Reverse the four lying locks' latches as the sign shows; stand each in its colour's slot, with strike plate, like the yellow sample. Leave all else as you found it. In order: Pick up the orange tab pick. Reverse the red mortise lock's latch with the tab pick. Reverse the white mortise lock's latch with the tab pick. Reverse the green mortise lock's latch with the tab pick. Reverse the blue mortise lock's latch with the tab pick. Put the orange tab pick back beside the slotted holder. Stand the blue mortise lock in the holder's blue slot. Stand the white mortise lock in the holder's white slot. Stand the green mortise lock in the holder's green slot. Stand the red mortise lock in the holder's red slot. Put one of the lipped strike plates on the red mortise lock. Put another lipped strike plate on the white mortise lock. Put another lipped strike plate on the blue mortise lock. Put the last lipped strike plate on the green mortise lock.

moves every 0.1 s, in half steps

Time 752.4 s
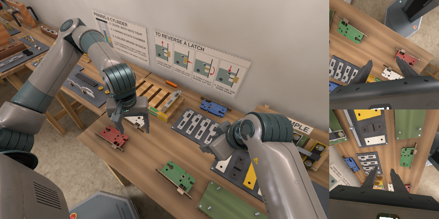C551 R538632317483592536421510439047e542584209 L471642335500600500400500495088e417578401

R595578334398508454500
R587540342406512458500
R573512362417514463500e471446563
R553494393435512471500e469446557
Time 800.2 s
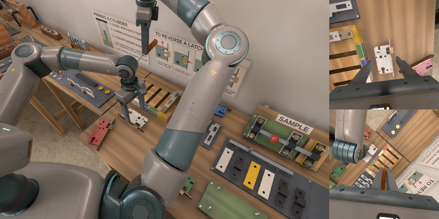C551 R480597405490599500505501600015e538562346 L464664372497600495440494420088e381590377

L498562498
L498550498
L498534498
L498520498
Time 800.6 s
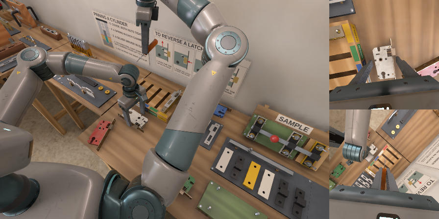C551 R480597405490599500505501600015e538562346 L463673372497600495440494420088e381594378

hold
L498502498
L498498498500500500460
L498498498500500500460
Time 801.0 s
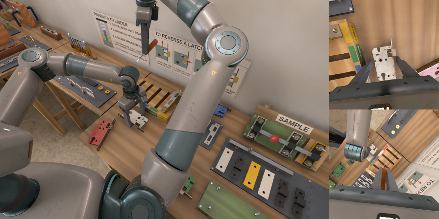C551 R480597405490599500505501600015e538562346 L463674372497600495440494420080e382595378

L498498498500500500460
L498498498500500500490
L498498498500500500490
L498498498500500500490
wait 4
L498490498
L498478498
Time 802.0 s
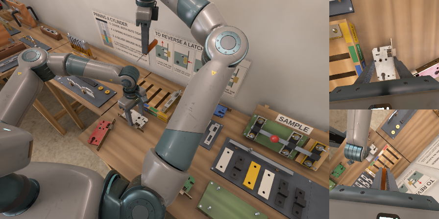C551 R480597405490599500505501600015e538562346 L463674372497600495440494420069e382595378

L496456498500496500500
L494436498500492498500
L484424499502478494500
L474424500501462492500
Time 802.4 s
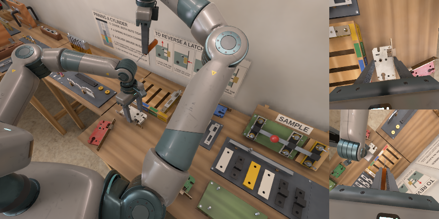C551 R480597405490599500505501600015e538562346 L463667372498600495443495418069e380590378

L460434501499442488500
L450446504497426484500
L444456503495416482500
L440462503492412481500e389478489
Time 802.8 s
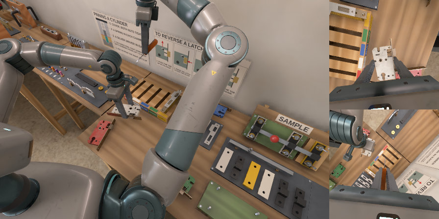C551 R480597405490599500505501600015e538562346 L456658372507600495476497403069e366585377

L440464503490412481500e388476483
R498498496 L440464505486412481500
R489500493 L438464505482412481500
R477504486 L438462505480412480500
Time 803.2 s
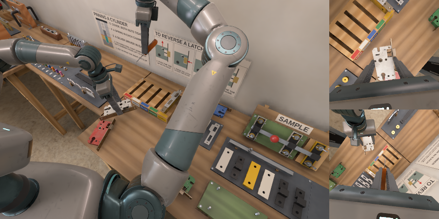C551 R479598405490599500505501600015e538562346 L446652374522597496529489405069e348581374

R454512472 L438462503476412480500
R430518460 L438462503474412480500
R407524445 L440462503472414480500e394498461
R392530437500500502500 L440462503470416480500e396500456
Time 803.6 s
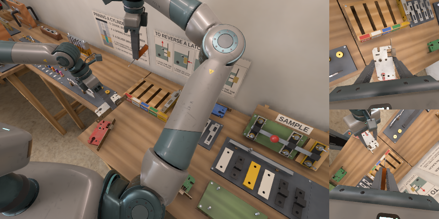C551 R471600400490600500505500600015e537561346 L437647374533594496564475427069e331580368

R382532431 L440462503466416481500e398502452
R380534430 L440462505464418479500e402508450
R386538435 L444464505464424481500e412508451
R395542442 L450468504466434483500e422510454
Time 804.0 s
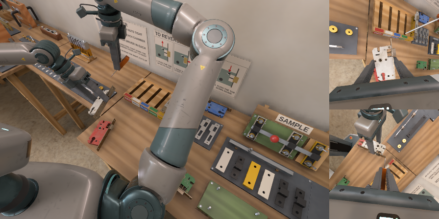C551 R450607389490599500505500600015e530559349 L427641376546588497585455473069e315581360

R412548455 L462476501473450486500e443508465
R427554468 L476482500481466492500
R444554481 L488488499490480495500
R455552490 L496492498
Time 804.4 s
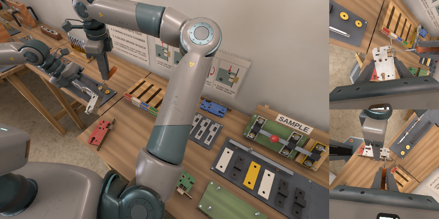C551 R438615384490599500505501600015e524560352 L423639376551586497586449495069e307581355

R469540494
R480528498
hold
R496506498
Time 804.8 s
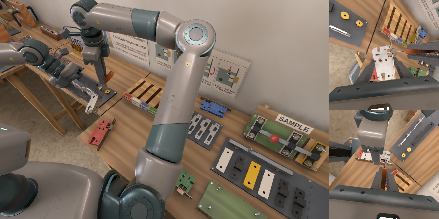C551 R435620384489599500505501600015e521562355 L423639376552586497586448496069e306581355

hold
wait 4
R504498496 L502496498
L504496498
hold
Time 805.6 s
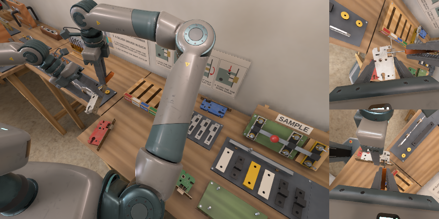C551 R435620384489599500505501600015e521562355 L423639376552586497586448496069e306581355

R504498498
hold
hold
R504502500
R506506503500502500500e500502500
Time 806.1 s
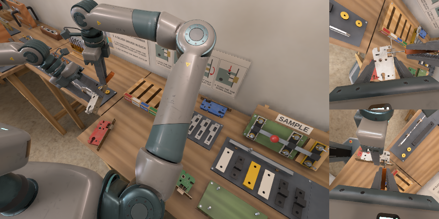C551 R435620384489599500505501600015e521562355 L423639376552586498586448496069e307581355

R506508503
R504506502
R502504502
R502500506
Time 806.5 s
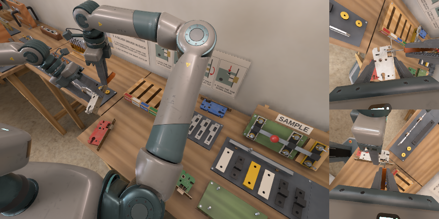C551 R436622385489599500506501600015e522562355 L423639376552586497586448496069e307581355

R503500508
R503500510
R503500510
R503500512
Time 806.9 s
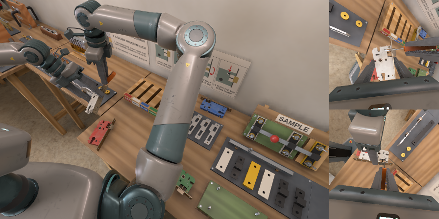C551 R436622386489599498505502600015e521563355 L423639376551586498586449496069e307581355

R503498514
R503498516
R503498518
R503500516
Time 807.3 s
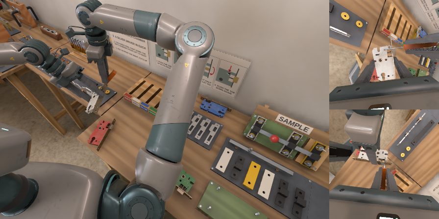C551 R436622388489599497504503600015e521564356 L423639377551586498586449496069e307581355

R503500514
R503500510
R502498500 L501496490
R501498488
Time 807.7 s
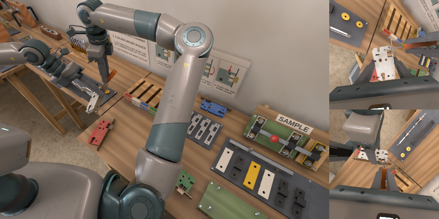C551 R436622389489599496504504600015e521564356 L423639377551586498586448496069e307581355

R501496482
R500494480
R503490484
R507484487502500502500
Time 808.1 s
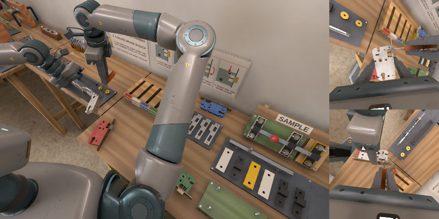C551 R436621386489599500506501600015e522563355 L423639376552586498586448496069e307581355

R519478490500500506500
R530474494501500512500
R538478493502500520500
R542486495500500528500
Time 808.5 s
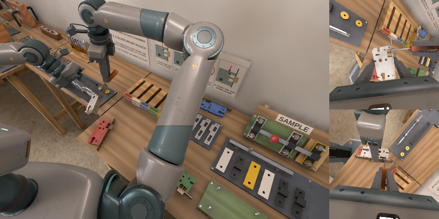C551 R439618386484599501506500600015e528563353 L423639376552586497586448496069e307581355

R542496495501500536500
R542506495501500542500e612566469
R540514495502500544500
R536518495502500544500
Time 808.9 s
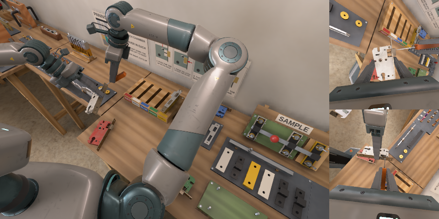C551 R446619385464593501505500600015e545572348 L423639376552586497586448496069e307581355

R530524496502500546500
R524530496502500546500
R518536497502502546500
R516536497502502544500
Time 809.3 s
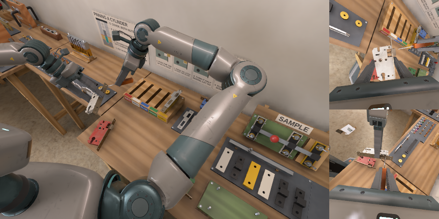C551 R450623385442582502505501600015e560587342 L423639376552586498586448496069e307581355

R512532497503502538500
R510524497502500530500
R504514498502500520500
hold
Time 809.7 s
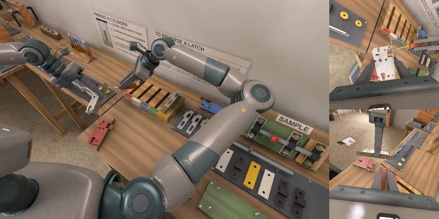C551 R452628385429570504506501600015e569599336 L424639376551586498586448496069e307581355

hold
R500500498
hold
hold
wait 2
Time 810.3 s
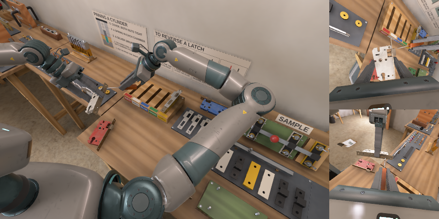C551 R452628385427568504506501600015e570600336 L423639376551586498586448496069e307581355

R496498496
hold
hold
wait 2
R494504498500500506500
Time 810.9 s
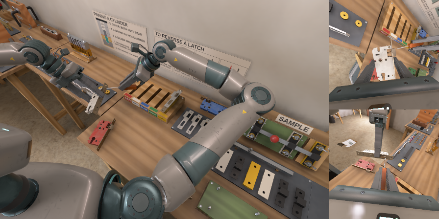C551 R451629385427568504506501600015e570600336 L423639376551586498586448496069e307581355

R488508497501500510500
R484512497
R480510498
R478508498
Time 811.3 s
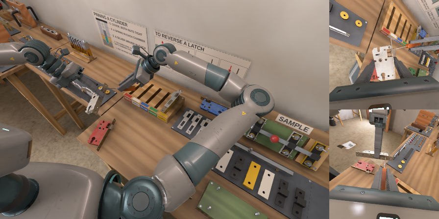C551 R450630385424565504506501600015e570603336 L423639376551586498586449496069e307581355

R476508498500500502500e489498513 L500496496500500498500
R476506498
R478506498
R480506500500500502500
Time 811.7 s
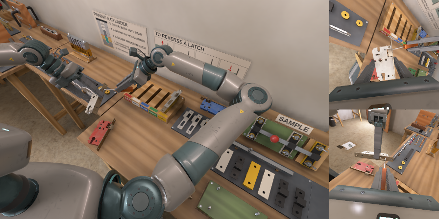C551 R447632385424565504506501600015e569602337 L423639376552586498586448497069e306581355

R480506500500500506500
R484508499501500514500
R486512497502500524500
R490514497503498534500
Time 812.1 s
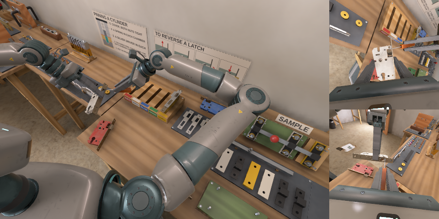C551 R444633385421561505506501600015e569605338 L423639376552585498585448496069e306581355

R492516495503498538500
R491512493501498538500
R493508489501500532500
R493502483
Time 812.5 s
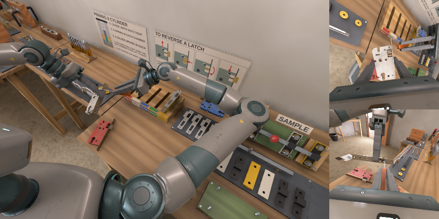C551 R443636385410544505506501600015e573617334 L424639376552586497585448496069e307581355

R494496476 L498496500
R494494472
R496496470
R498494470500498494500
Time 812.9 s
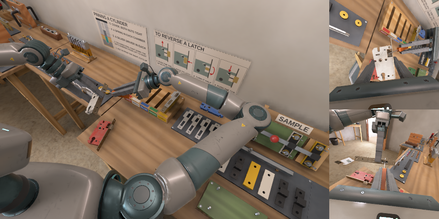C551 R442635382408540506507501600015e574619332 L423639376552586497585448496069e307582355

R500492472499498486500
R502486480500498472500
R503480488499498460500
R503476494498498452500e459396539
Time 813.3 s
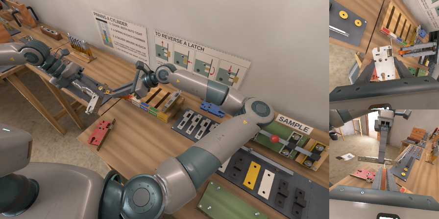C551 R443634379414550506507500600015e573611333 L424639376552585497585448495069e306582355

R502474496498496448500e446390547
R500472496496496446500
R500472496496498446500
R496472496496498446500
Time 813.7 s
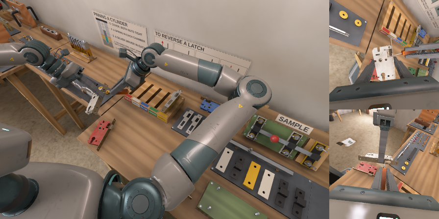C551 R443630379431573504506500600015e565594340 L423639376552585497585448495069e306582355

R494474497498498448500
R496480496499498462500
hold
R506500498498500506500
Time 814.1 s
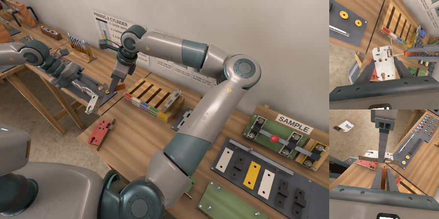C551 R442627379449586504506499600015e554581345 L423639376552585497585448496069e306582355

R516508499500500526500
R526506500500498528500
R532500499
R536492499500500504500e526512478
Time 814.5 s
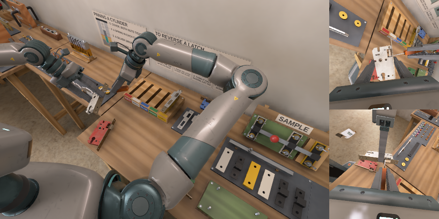C551 R444628379440580504506500600015e561589341 L424639376552585497585448495069e307582355

R534486497500500496500e515494483
R524482500499500488500
R512476501499500484500
R498466506500500474500
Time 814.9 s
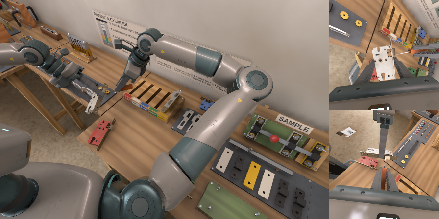C551 R449625380442582503506500600015e562587340 L423639376552585498585448496069e306581355

R491460509499500468500
R481458512499500460500
R475462512499500458500
R469468515498500456500
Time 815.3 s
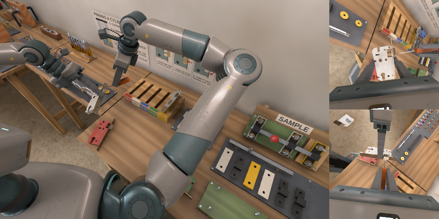C551 R447620382459591502505500600015e550575345 L423639376552586497585448496069e306581355

R465472515498500454500
R461476515498500456500
R461482515501500458500e372434529
R461498517502500470500
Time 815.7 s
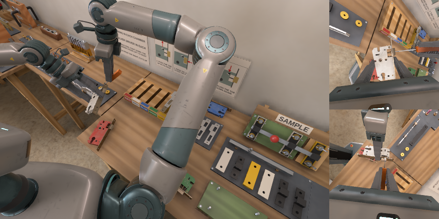C551 R442616384479598500505501600015e531563351 L423639376552585497585448496069e307581355

R465514517500500480500
R471524514
R479524512
R487516507
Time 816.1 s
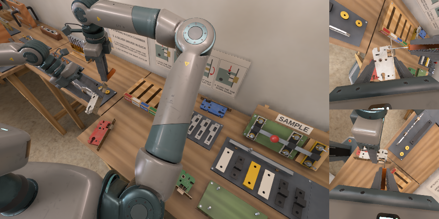C551 R436618387491600500505500600015e520561354 L423639376552585497585448496069e306581355

hold
hold
R500500496
hold
hold
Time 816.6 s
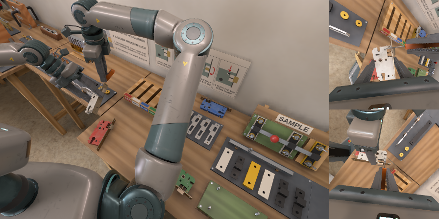C551 R435620388490600500505500600015e520561355 L423639376552585497585448496069e306581355

hold
hold
hold
R504496498
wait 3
R504504498
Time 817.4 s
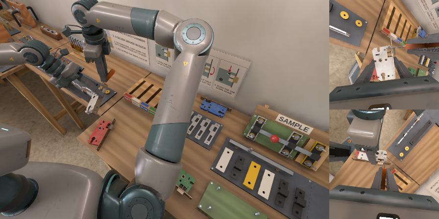C551 R435620388490600500505500600015e520561355 L423639376552585497585448496069e306581355

R504510498
R506512498
hold
R503504494
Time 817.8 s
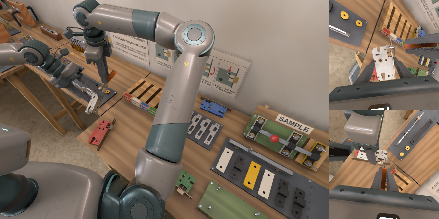C551 R436622388490600500505500600015e521562355 L423639376552585497585448496069e306581355

R501500490
R501500486
R501498484
R501498482
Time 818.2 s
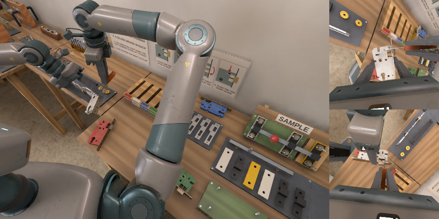C551 R436622386490600501506500600015e521562355 L423639376552585497585448496069e307581355

R501498482498500498500
R500498480
R500498480
R500500478
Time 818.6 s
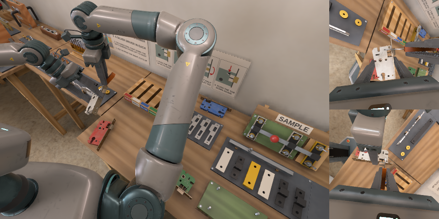C551 R436622385491600503507498600015e521561354 L423639375552585497585448496069e307581355

R500498476
hold
R501498482
R500498494
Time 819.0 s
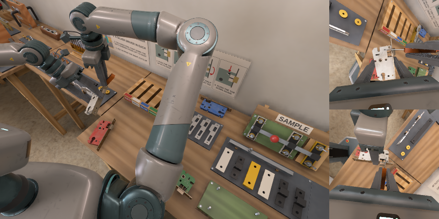C551 R436622384491600504508497600015e522560353 L423639375552585496585448495069e307582355

R500498504
R501498512
R501496514
R499490514
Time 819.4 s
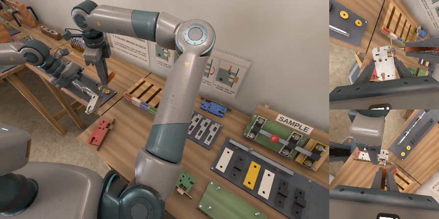C551 R436622386491600500506500600015e521562355 L423639376552585497585448496069e307581355

R497484514
R499484510
hold
R500494500
